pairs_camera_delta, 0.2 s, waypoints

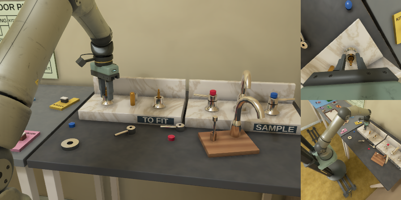R -161 -17 1046, 3 92 39, -70 -26 66, 31. Base. Camera 460, -3 -92 -39

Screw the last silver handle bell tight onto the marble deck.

position x=+0 y=+0 z=+0 rotation rx=+1.3 ry=+45.2 rz=+19.2 grip=-6 | base forward=+0 left=+0 turn_left=+0.0
